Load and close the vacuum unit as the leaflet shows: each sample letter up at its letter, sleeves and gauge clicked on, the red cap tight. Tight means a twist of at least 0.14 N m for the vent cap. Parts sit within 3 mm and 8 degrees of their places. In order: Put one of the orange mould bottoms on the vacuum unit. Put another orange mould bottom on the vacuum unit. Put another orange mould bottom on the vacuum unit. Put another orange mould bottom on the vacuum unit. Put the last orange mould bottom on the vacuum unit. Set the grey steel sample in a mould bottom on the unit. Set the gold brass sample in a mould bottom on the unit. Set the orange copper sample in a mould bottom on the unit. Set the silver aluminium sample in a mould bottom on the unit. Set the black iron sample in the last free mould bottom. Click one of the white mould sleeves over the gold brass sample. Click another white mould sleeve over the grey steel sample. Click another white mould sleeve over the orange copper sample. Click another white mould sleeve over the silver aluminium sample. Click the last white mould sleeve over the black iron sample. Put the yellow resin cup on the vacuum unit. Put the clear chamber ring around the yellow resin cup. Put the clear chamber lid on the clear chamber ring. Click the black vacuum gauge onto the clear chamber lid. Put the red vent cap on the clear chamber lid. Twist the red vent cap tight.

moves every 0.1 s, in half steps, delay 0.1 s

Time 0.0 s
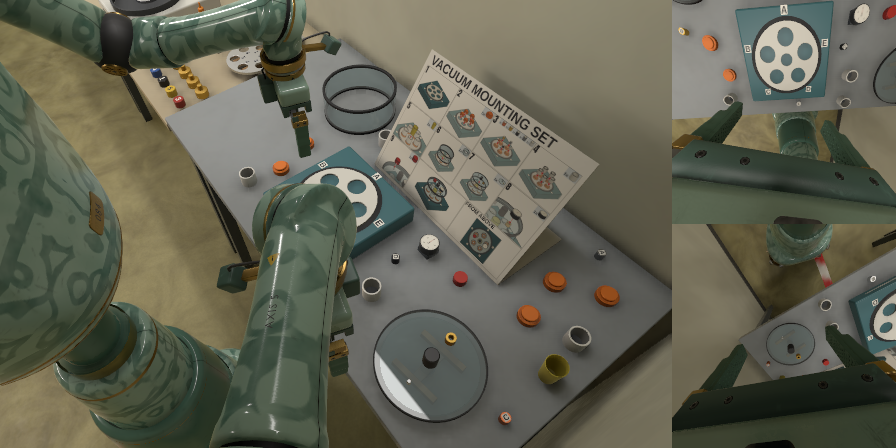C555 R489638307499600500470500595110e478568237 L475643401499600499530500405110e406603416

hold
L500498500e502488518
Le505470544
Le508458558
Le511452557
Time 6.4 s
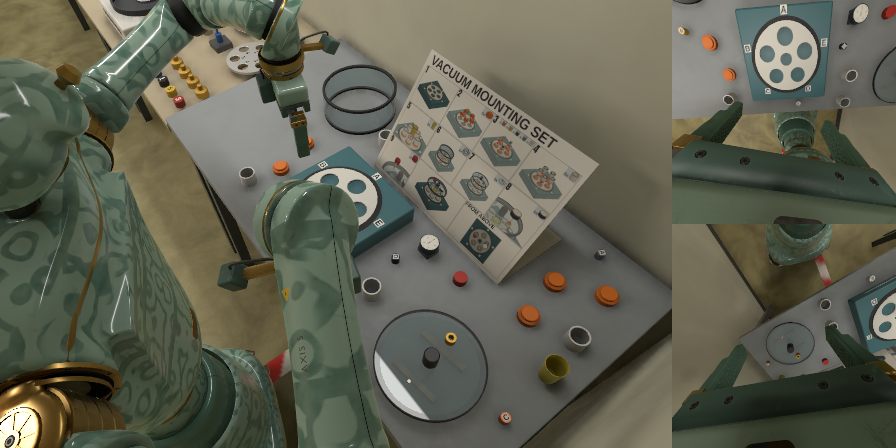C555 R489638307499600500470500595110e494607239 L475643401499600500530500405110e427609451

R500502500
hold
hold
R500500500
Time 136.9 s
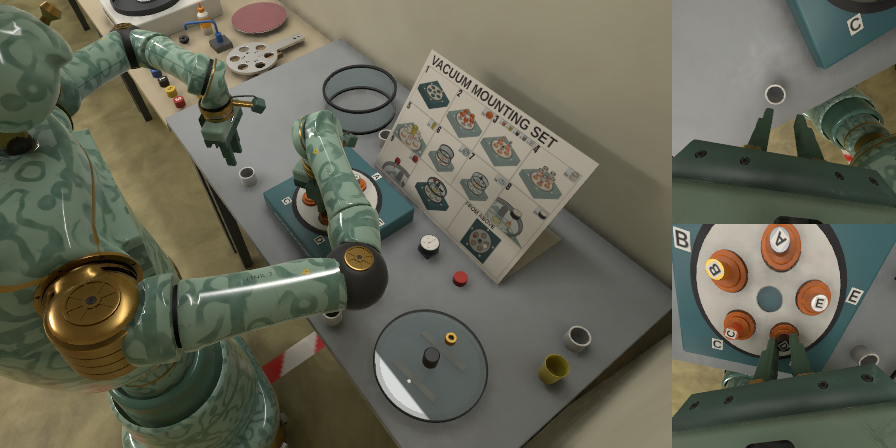C555 R486694395500600500590500456016e500638324 L432688431500600500481500402030e378642478

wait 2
R498498499
R498494499
hold
R498496496
R498502496
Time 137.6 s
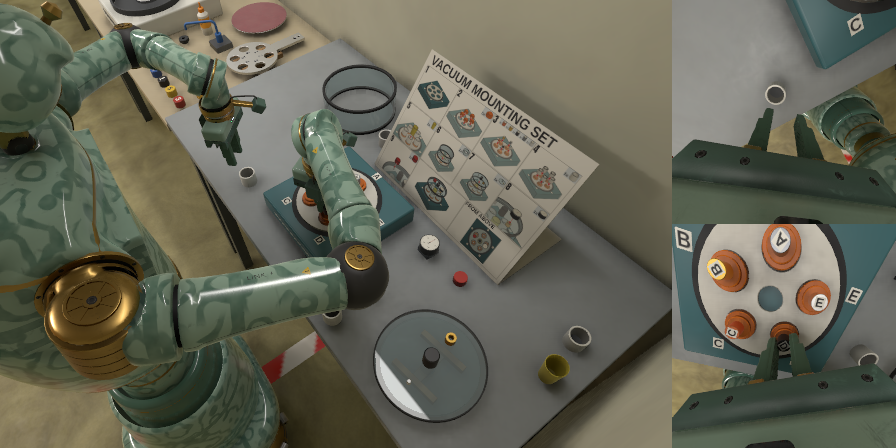C555 R485693395500600500590500456016e500637324 L432688431500600500481500402030e378642478

R499508497
hold
hold
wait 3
R500502500500500500514
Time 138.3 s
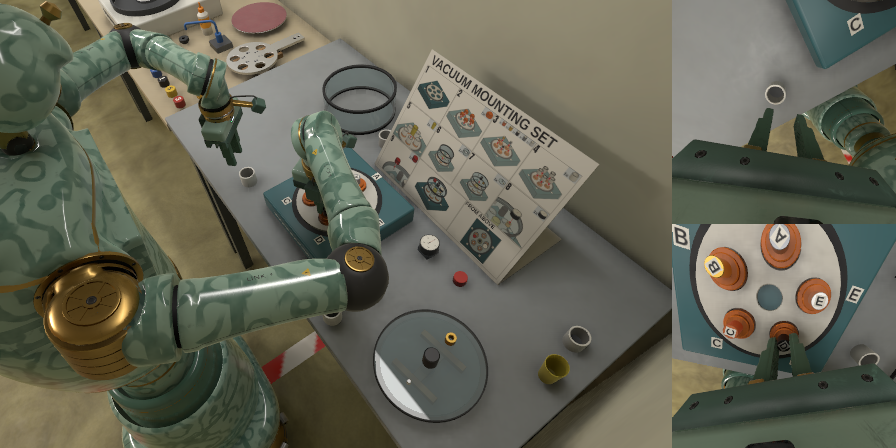C555 R485694395500600500590500456016e500638324 L432688431500600500481500402030e378642478

hold
hold
R498498499
hold
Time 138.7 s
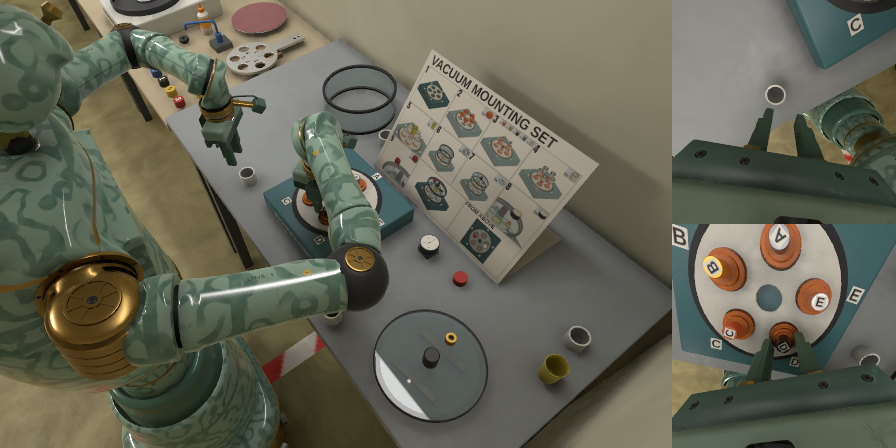C555 R485694395500600500590500456030e500638324 L432688431500600500481500402030e378642478

hold
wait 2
R501480498
R500462493
R500456464e512482467
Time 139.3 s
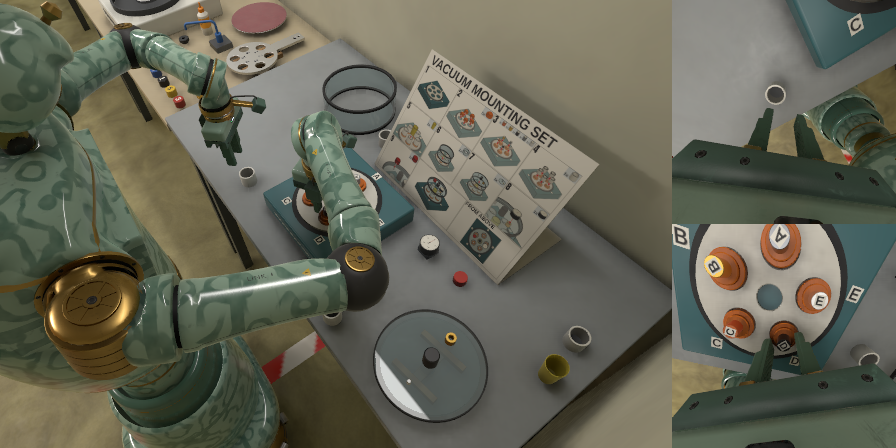C555 R485693395500600500590500456030e500637324 L432688431500600500481500402030e378642478

R501464429500500500528
R504480402
R503494390499500502500
R500506386
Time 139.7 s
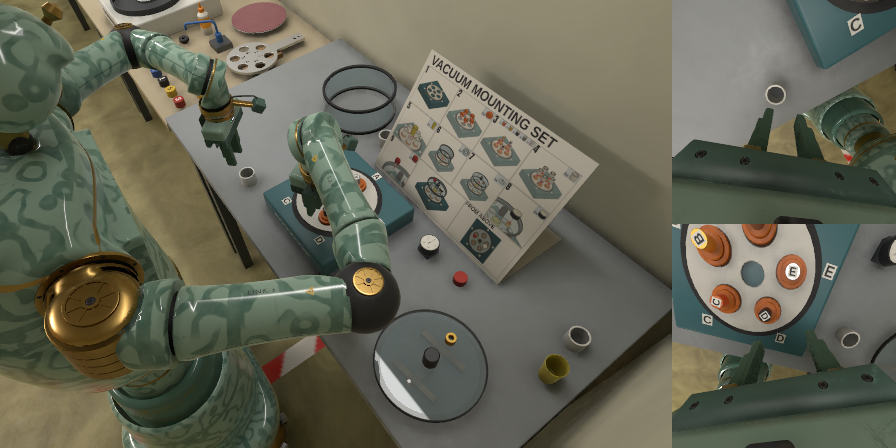C555 R486685382501600501590500456058e503634311 L432688431500600500481500402030e378642478

R500512386
R502520387
R502528391
R500536409
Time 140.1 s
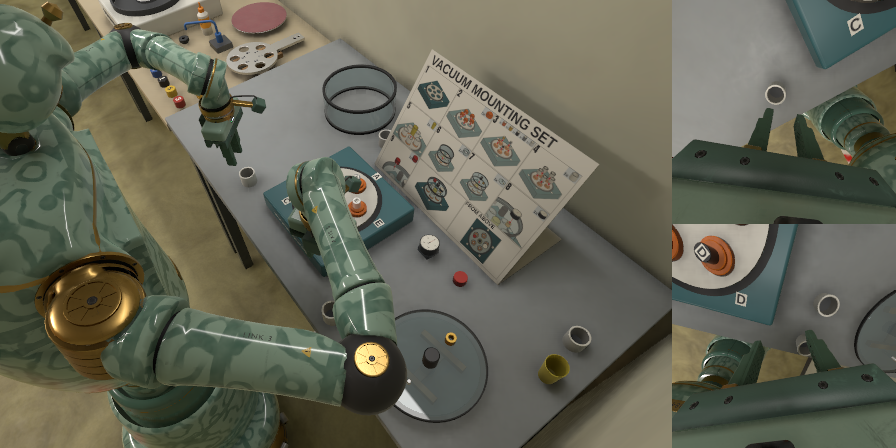C555 R486688358500600501590500456058e502634287 L432688431500600500481500402030e378642478

R500542431
R501540462
R500534486
R499520497
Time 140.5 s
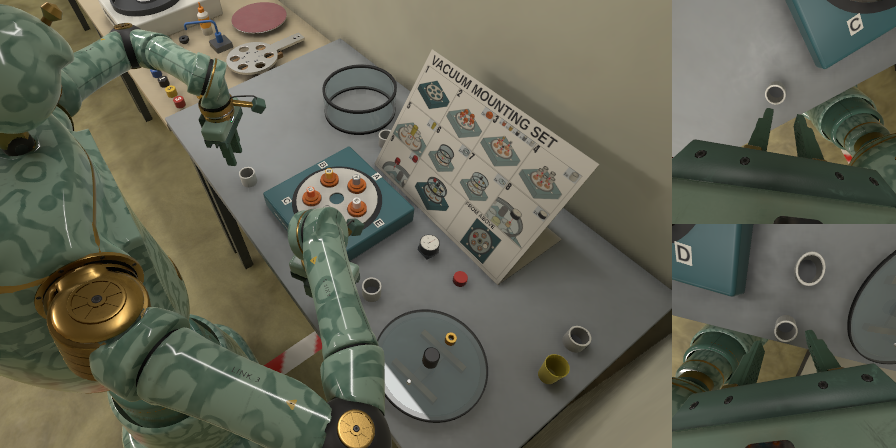C555 R487696344500600500590500456058e496636272 L432688431500600500481500402030e378642478

hold
hold
hold
hold
R500516500
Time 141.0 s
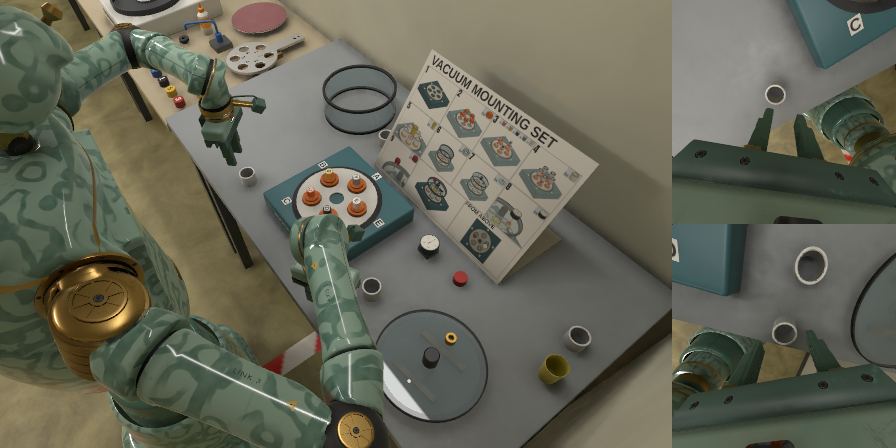C555 R487699343500600500590500456058e496637272 L432688431500600500481500402030e378642478

R501534498
R501542498
R500538500
R500530500
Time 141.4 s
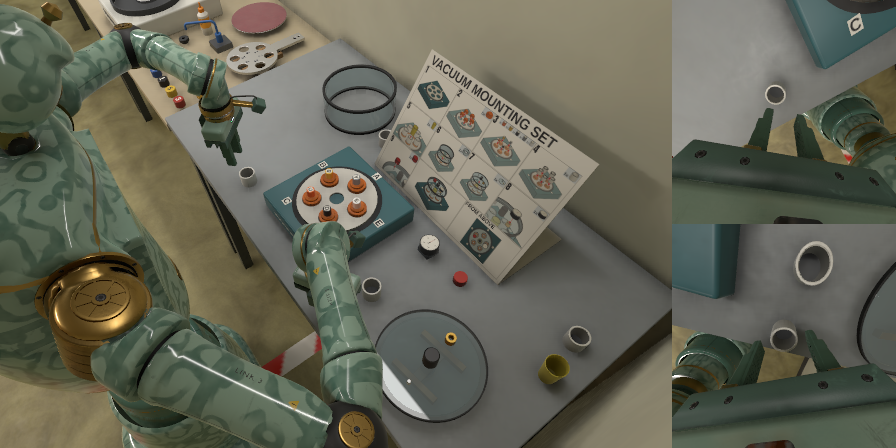C555 R487705343499600500590500456058e496640272 L432688431500600500481500402030e378642478

R498520499
R498510499
hold
R500500500
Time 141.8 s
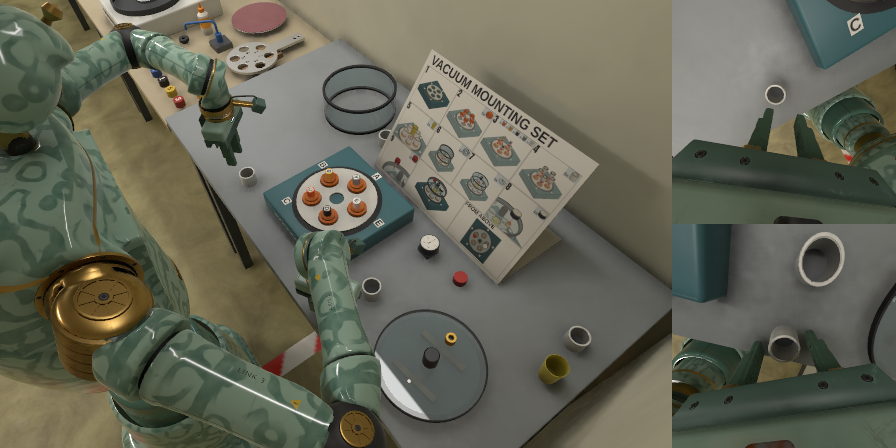C555 R487709343500600500590500456058e495642272 L432688431500600500481500402030e378642478

R500498500500500500468
hold
hold
hold
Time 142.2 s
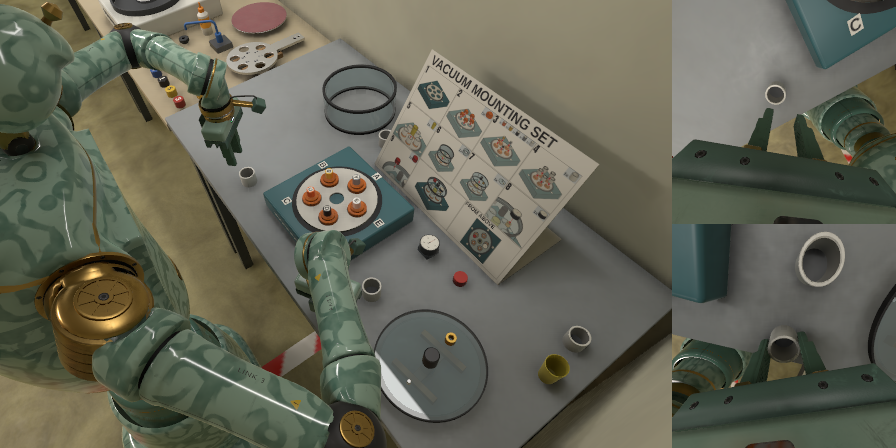C555 R487709343500600500590500456037e495642273 L432688431500600500481500402030e378642478

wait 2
R500476500
R499452504
R498436525
R498434551
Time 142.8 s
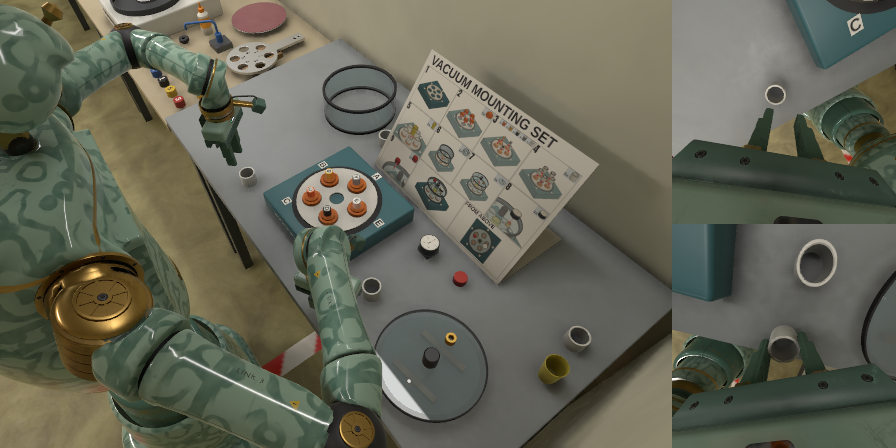C555 R487705344500600500590500456037e496640272 L432688431500600500481500402030e378642478

R499438575
R499444590
R499450597
R498456599
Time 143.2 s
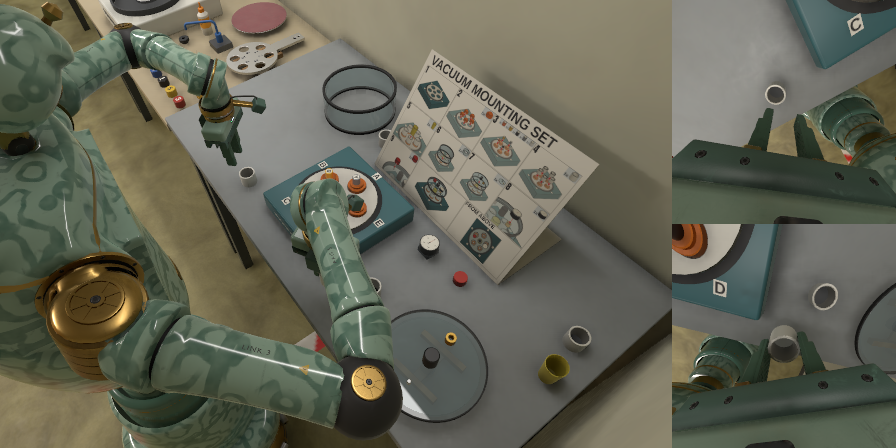C555 R487692358499600500590500456037e501636287 L432688431500600500481500402030e378642478

R497460600
R497464600
R498466602
R497470603
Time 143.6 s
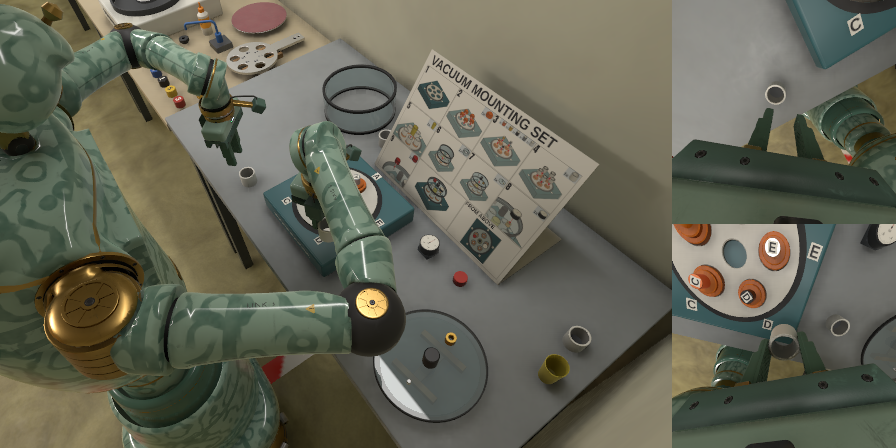C555 R487683379499600499590500456037e503632309 L432688431500600500481500402030e378642478

R499474604
R499478604
R499482604
R499490604
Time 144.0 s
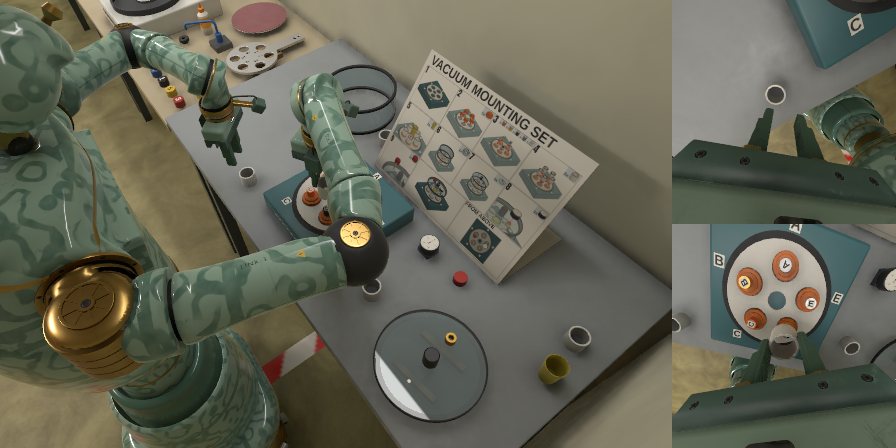C555 R486677401499600499590501456037e499627331 L432688431500600500481500402030e378642478

R500506588
R500524567502500497500
R500532536
R501530513
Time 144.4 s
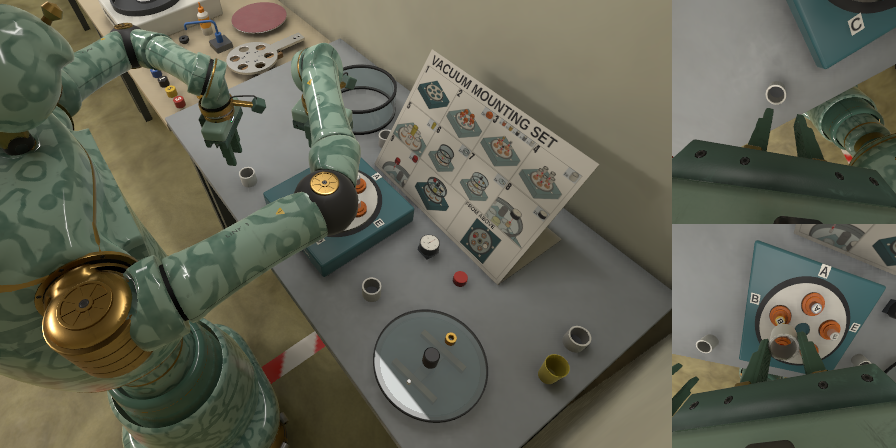C555 R486678420499600499590500456037e489626348 L432688431500600500481500402030e378642478

R503520499
R501510498
hold
R498502499
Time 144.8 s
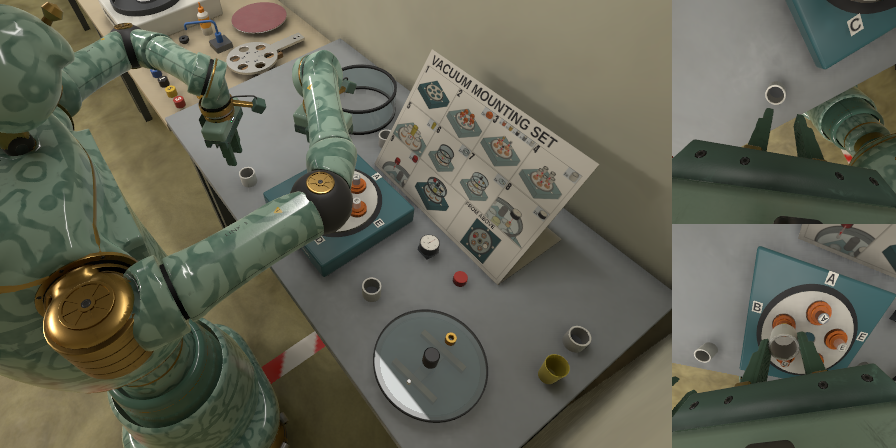C555 R486683422500600500590500456037e488629350 L432688431500600500481500402030e378642478

hold
R501500498
hold
hold
hold
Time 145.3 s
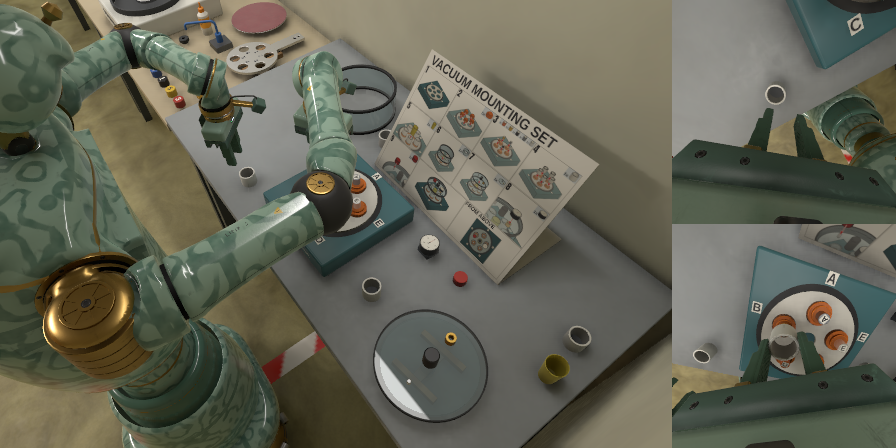C555 R486683422500600500590500456037e488629350 L432688431500600500481500402030e378642478

R498524499
R498548496
R499546497e497536498
R500526500
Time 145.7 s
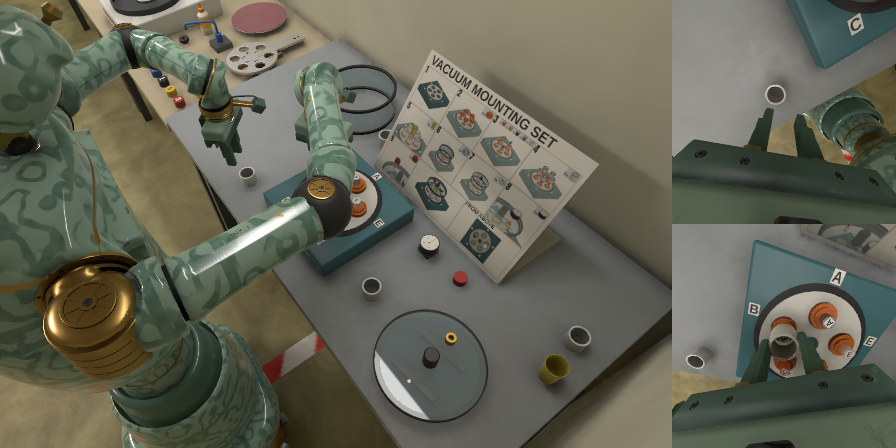C555 R486690421500600499590500456037e488632349 L432688431500600500481500402030e378642478

R498514499
R498514499
R498516499
R500522500
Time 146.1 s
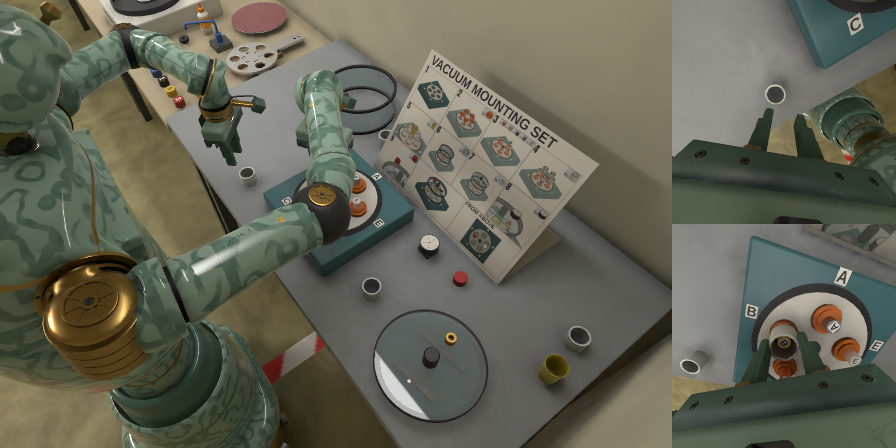C555 R486692422500600500590500456037e488635349 L432688431500600500481500402030e378642478

R500528500
R498532499
R498532499
hold
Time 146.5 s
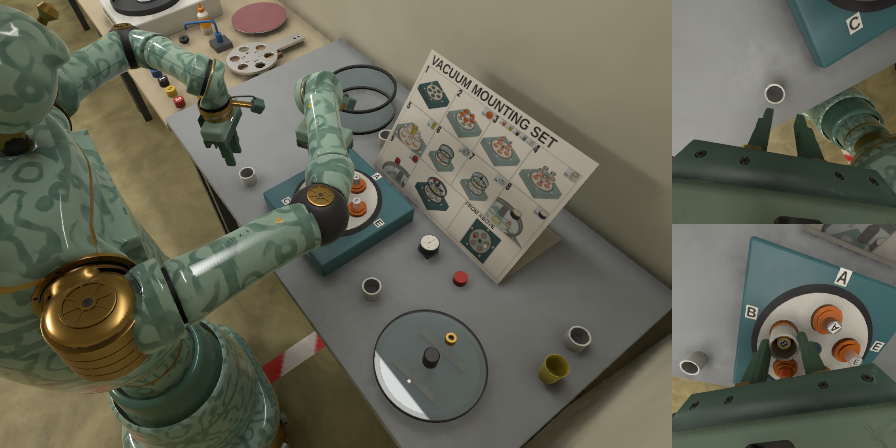C555 R486692422501600501590500456038e487636349 L432688431500600500481500402030e378642478

hold
R499514497
R499500497
R499494497
R498490499
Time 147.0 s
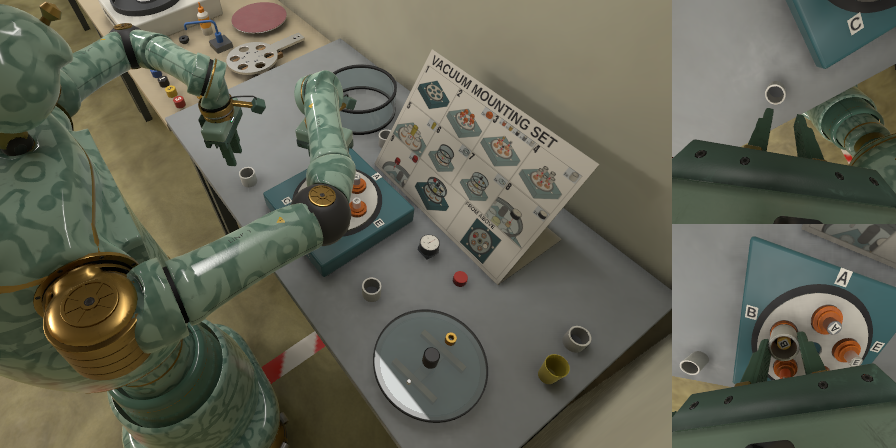C555 R486692422500600500590500456037e488636349 L432688431500600500481500402030e378643478

hold
hold
hold
R498504499
R498508499
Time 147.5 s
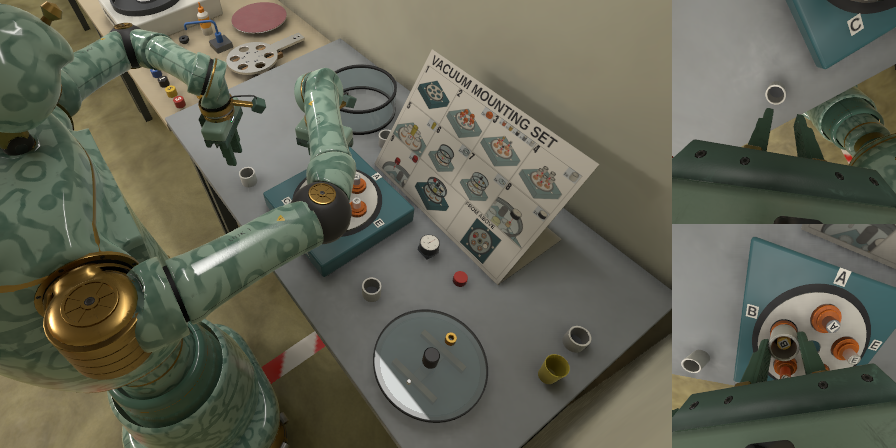C555 R486691422500600500590500456037e488635349 L432688431500600500481500402030e378642478

R499508497
R499504497499500502513
hold
hold
